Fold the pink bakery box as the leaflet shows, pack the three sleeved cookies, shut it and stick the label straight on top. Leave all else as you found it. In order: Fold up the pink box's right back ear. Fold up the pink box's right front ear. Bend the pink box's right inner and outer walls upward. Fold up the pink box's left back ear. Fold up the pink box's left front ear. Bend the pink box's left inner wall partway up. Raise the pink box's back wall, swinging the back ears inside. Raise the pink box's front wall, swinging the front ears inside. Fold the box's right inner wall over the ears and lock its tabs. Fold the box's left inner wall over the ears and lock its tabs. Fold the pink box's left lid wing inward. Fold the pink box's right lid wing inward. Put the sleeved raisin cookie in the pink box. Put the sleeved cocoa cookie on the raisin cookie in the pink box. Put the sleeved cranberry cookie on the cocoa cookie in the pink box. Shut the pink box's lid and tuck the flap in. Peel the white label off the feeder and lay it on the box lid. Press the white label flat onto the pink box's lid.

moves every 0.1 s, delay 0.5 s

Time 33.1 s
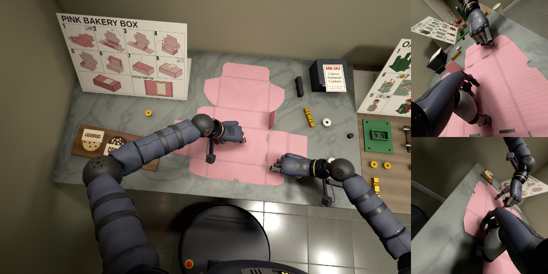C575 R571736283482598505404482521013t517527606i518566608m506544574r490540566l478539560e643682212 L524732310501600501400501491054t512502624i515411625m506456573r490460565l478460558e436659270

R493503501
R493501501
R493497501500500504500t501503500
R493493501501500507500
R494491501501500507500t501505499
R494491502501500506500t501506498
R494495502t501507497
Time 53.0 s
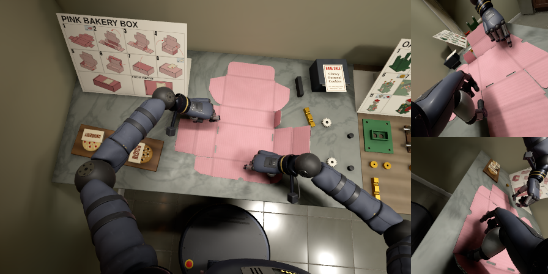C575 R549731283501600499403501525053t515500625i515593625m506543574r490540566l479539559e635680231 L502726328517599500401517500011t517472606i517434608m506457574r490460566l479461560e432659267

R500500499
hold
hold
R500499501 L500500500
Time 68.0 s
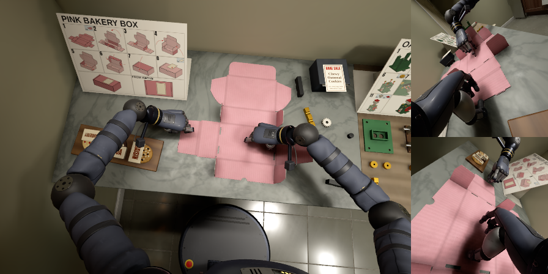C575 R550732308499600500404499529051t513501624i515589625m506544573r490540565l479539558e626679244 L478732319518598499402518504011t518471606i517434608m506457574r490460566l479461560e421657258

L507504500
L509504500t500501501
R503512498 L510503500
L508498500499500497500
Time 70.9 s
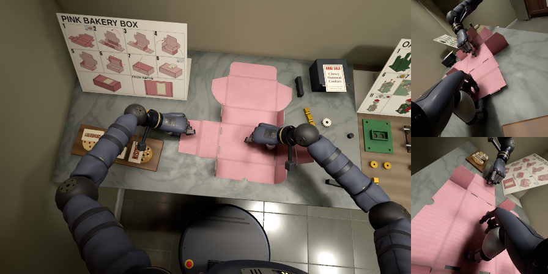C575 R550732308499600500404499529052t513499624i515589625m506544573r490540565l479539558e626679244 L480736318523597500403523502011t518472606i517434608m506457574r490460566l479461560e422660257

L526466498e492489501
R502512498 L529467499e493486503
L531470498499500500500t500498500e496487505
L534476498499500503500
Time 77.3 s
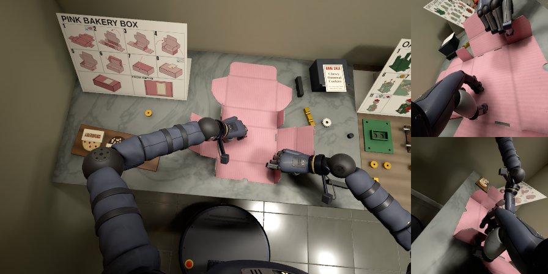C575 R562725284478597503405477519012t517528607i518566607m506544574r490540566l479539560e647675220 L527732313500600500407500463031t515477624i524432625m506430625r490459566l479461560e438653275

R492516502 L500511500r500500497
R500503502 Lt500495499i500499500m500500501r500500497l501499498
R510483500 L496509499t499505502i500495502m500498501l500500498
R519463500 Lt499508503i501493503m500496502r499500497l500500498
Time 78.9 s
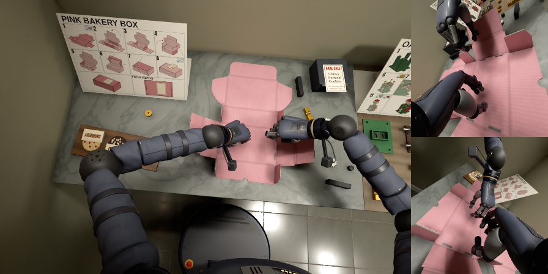C575 R563711311486599503403486520011t518529606i518566607m506544574r490540566l479539560e639672240 L530727307500600499412500452028t515474624i524432625m506431625r490460563l478460556e436655273

hold
hold
hold
hold
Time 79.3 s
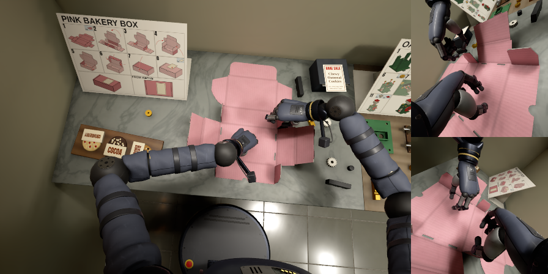C575 R564711322491600504403490522011t518529606i518566607m506544574r490540566l479539560e632669250 L536725301500600499427500432030t515476624i524431625m506431625r490460566l478460559e439663270

L500500499
L500500498
hold
hold
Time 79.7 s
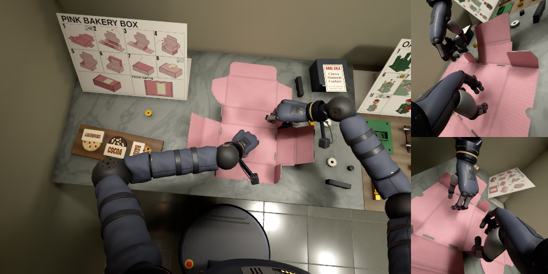C575 R564711322491600504403490522011t518529606i518566607m506544574r490540566l479539560e632669250 L537724300500600499428500431030t515476624i524431625m506431625r490460566l479461560e440664269

hold
R501501511501500501500 L506500499500498500500
R503503521502500503500 L511501499500496500500
R504503526503500504500 L514502499500495500500
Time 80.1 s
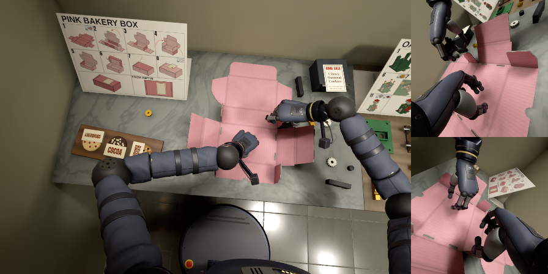C575 R564711322491600504403490522011t518529606i518566607m506544574r490540566l479539560e632669250 L537724300500600499427500431030t515476624i524431625m506431625r490460566l479461560e440664269

R504503527503500503500 L514502499500494500500
R504503526503499503500 L513501498500494500500
R503503525503499503500 L513501498501495500500
R503503524503500503500 L513501498501495500500
R503505522502500503500 L513502498500495500500
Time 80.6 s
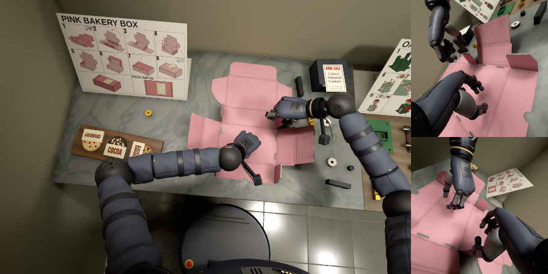C575 R564712326489599505403488522011t518529606i518566607m506544574r490540566l479539560e630669252 L539725299500600499429500429030t515476624i524431625m506431625r490460566l479461560e442665270

R502509515502500502500 L513502499500495500500
R501513509 L513501499500495500500
R500516503 L512502498500495500500
R499516501 L511503498500496500500
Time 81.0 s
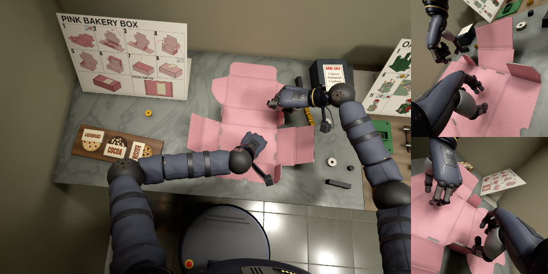C575 R566713338484598509404482520011t518529606i518566607m506544574r490540566l479539560e623668257 L545725299500600500436500424030t515476624i524431625m506431625r490460566l479461560e448669270

R499517500 L509506498500497500500
R499517500 L506509499500498500500
R499518500 L504512499e506503500
R499518500 L502513499
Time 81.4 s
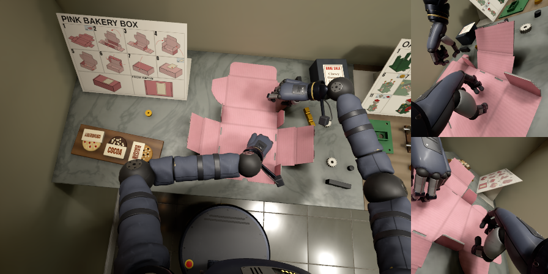C575 R567717345481597511404479520011t518529606i518566607m506544574r490540566l479539560e617667262 L550726298500600500442500419030t515476624i524431625m506431625r490460566l479461560e455672270

R499518500 L502513499
R499515499 L502512498
R499505495503501500500e510506491 L500511498t501499501
R499494490505502499500 Lm501499501
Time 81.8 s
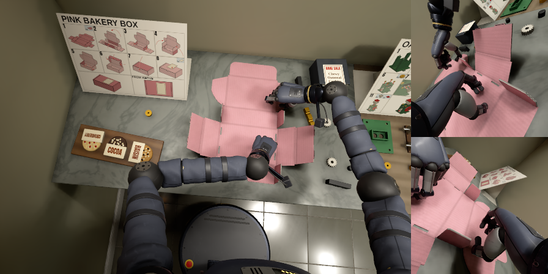C575 R566724345481597512404479520011t518529606i518566607m506544574r490540566l479539560e613668262 L554728298500600499446500416030t515476624i524431625m506431625r490460566l479461560e460675269

R501487487506502499500 Lt502499501i500500501
R500485487508502499500
R498485486508502498500t504499501 Lt503498501
R497486484508502498500t505499501 Lt503497501
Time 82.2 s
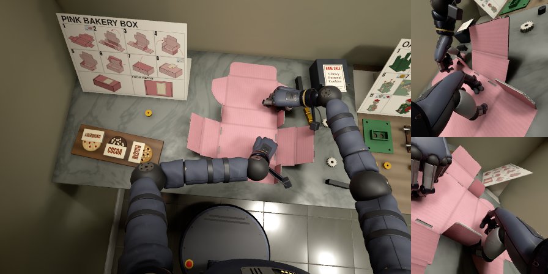C575 R566731345481597512404479519011t518529606i518566607m506544574r490540566l479539560e609669263 L555732298501600500446500416031t514477624i524431625m506431625r490460566l479461560e461676269

R497487482508502499500 Lt504496501m500498501
R498490480508502499500t507500500 Lt504496500i501498499
R498493479508502498500t507500500
R498497484506502499500t507500500 Lt505497500i500499500
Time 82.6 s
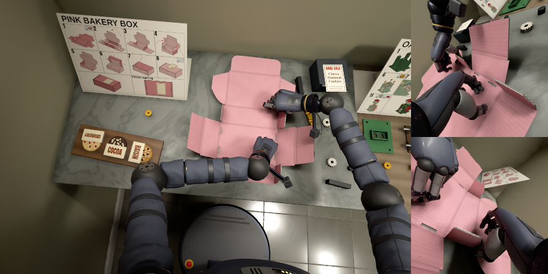C575 R566726341483596522404479520011t514529606i518566607m506544574r490540566l479539560e620673255 L556732298501600499445500416031t513478624i523432625m506432625r490460566l479461560e461676269

Rt507499500
Lt506496499i500501500
R500504500 Li500501500m500499500
R501501501500500500500 L501501502500500500500
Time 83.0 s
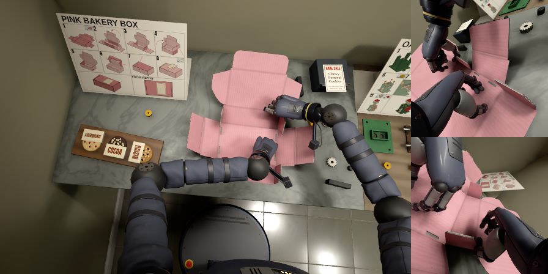C575 R565720335486593535404479519012t514528607i518566607m506544574r490540566l479539560e629675246 L556732297501600499445500416031t513477625i524431626m507431626r490460566l479461560e461676269

Lt506496500
Lt501499500
R500500500t500500501 Lt497502500
Rt499500500
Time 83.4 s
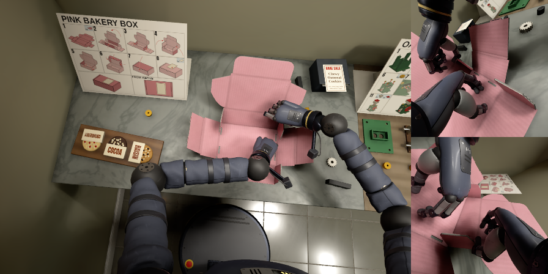C575 R564718331488591540404479519011t518529606i518566607m506544574r490540566l479539560e632676242 L556732297501600499445500416031t513476625i524430625m507431625r490460566l479461560e461676269

R499500497501501500500t498500500 L499502499t497502500
R498501488505502499500t498500500 L497506498i500499500
R496501478509503497500t498500500 L496510496500499501500
R495502474510502497500 L496511496m499500501
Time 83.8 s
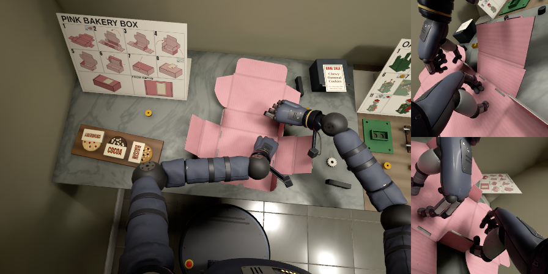C575 R565719332488591540404479519012t521528606i518566607m506544574r490540566l479539560e632676242 L556732298500600499445500416027t519473624i524432625m507431625r490460566l479461560e461676269

R495506476509502498500 Lt499502501
R496511479508502499500
R497514481507502499500t507498501 Lt499504501
R498514487t509498502 Lm500503500
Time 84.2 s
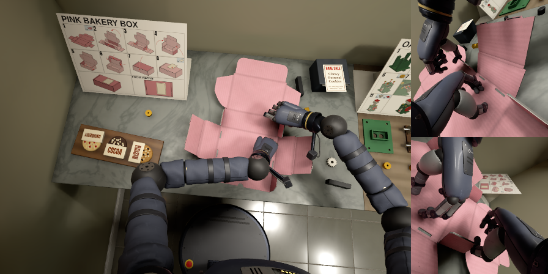C575 R564718330489589543404479520012t518528606i518566607m506544574r490540566l479539560e634677239 L556732298501600500445500416029t516475624i524431625m507430625r490460566l479461560e461676269

Lt499505501
R500513499499500501500t512497503 Lt499506502m500504500
Rt513496503
Rt515495503 Lt499507502m500504500
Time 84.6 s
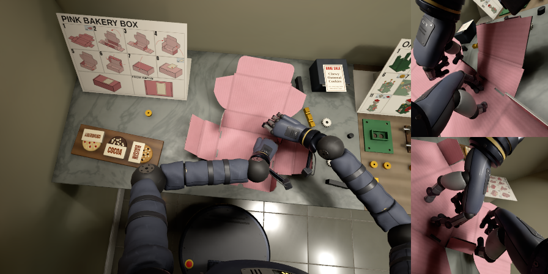C575 R563717321494582557404479520010t511530605i518566607m506544574r490540566l479539560e637680229 L556732297501600501446501416029t515473624i524430625m506428625r490460566l479461560e461676268

R501514499t516495503 Lt499509502
Rt516495503
Rt516495503 Lt499511501m501501500
L497511500500500501500t499512501
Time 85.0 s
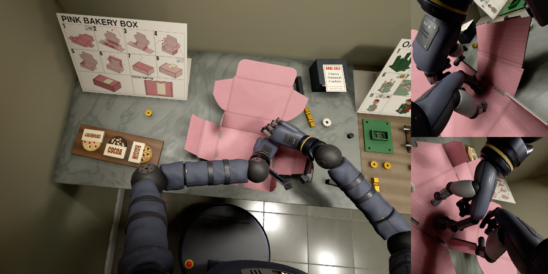C575 R562717318496580561404480519009t511531604i518566607m506544574r490540566l479539560e638681226 L556732297501600501446501416028t515473624i524430625m506429625r490460566l479461560e461676268

Rt514495503 Lt499513501
L498511500t499513502m500499500
R501518499t514494503 Lt498514502
Rt513494503 L497508499t498514502
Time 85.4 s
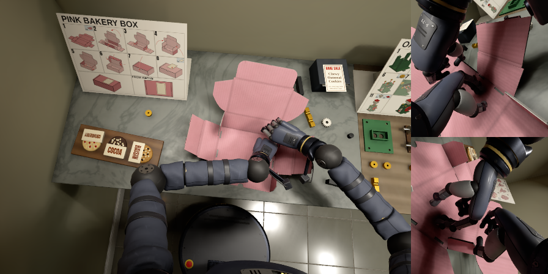C575 R562716318496579561404480519010t515530605i518566607m506544574r490540566l479539560e638681226 L555732297501600500446500416025t515471624i524430625m506432625r490460566l479461560e461676268

Rt513494503 L496502498t498515502m500498500
L494499494498501501500t498515502i500501500
L493499489497503502500
Rt512494503 L492499487497505503500t501498500
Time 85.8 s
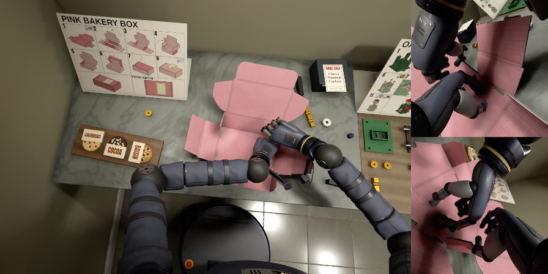C575 R562716318496579561404481519010t517530606i518566607m506544574r490540566l479539560e638681226 L555732297501600501446501416025t516472623i524431625m507433625r490460566l479461560e461677268

L493500487497505503500t501491499
Rt512494503 L495503489497504502500t501490499
L497509495t501493499e497499500
R502516500498502502500 L499511500
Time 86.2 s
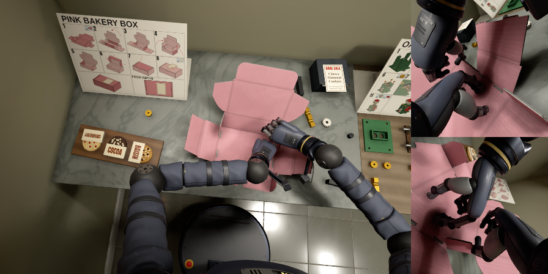C575 R562715318496579561404481520011t518529606i518566607m506544574r490540566l479539560e638681226 L554732295500600499446499416039t514484625i524430625m507431625r490460566l479461560e460677268

R503511500496505503500
R502509498496506503500 Li500498501
R500510493499504503500t509496502 Lm500499501
R499512489t507497501 L499509500498500502500
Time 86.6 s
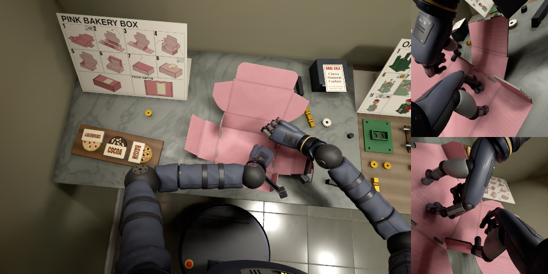C575 R562715318496580560404481520012t518528606i518566607m506544574r490540566l479539560e638681226 L551731289496600496440494420034t514479625i524431625m507430625r490460566l479461560e457676267

R499514488501501501500t506498501 Li501496502
R498514489501501501500t505499501
R498515490501501501500t503500501 Li501495502m500498502
R499513493501500501500t499500501
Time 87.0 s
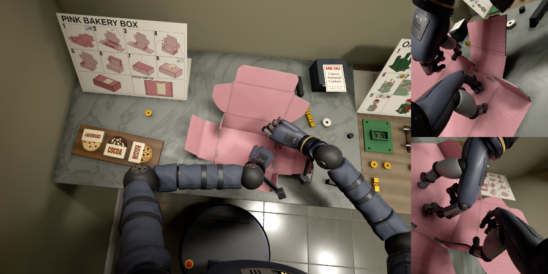C575 R563715317499582558405481526014t522526608i518566607m506544574r490540566l479539560e636683225 L551732289497600496440495420029t515476624i523433624m506432624r490460566l479461560e456676268

R500511497t498500501 Li501494501m500497501
hold
Rt499500500 Li502493501
R502507503500500501500t499499500
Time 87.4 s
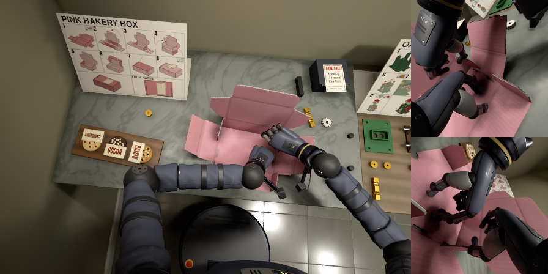C575 R562717312500581559406480527015t525525608i518566607m506544574r490540566l479539560e636685219 L551732289497600496440495420029t515476624i523433625m506432625r490460566l479461560e457675268

Rt499499500 Li502493501e501507493
Rt499499501 Li502492502e501519481
Lm499497502e503527471
Rt500499501 Le506529466
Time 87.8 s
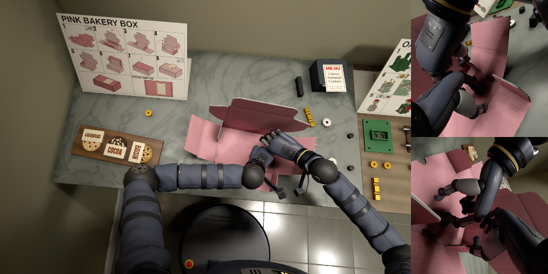C575 R561718309500580560406480527013t521527607i518566607m506544574r490540566l479539560e636686216 L551732289497600496440495420029t515476624i523433625m506431625r490460566l479461560e457675268

Li502491502e509528464
Lm500497501e511527463
Le514525463
Rt502499501 Le517523462
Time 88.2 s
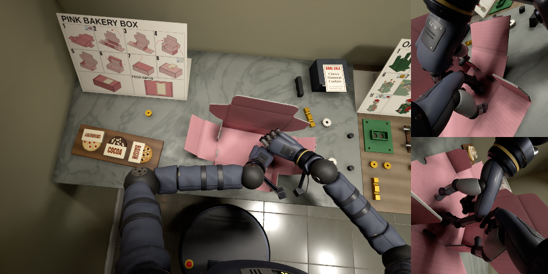C575 R561719309500580560406480527012t518528606i518566607m506544574r490540566l479539560e636686216 L551732289497600496440495420029t515476624i524433625m506431625r490460566l479461560e457679265

Li501491501e520520461
Le523518461
Rt503499501 L499510501e520513469
Li501490501e511506483
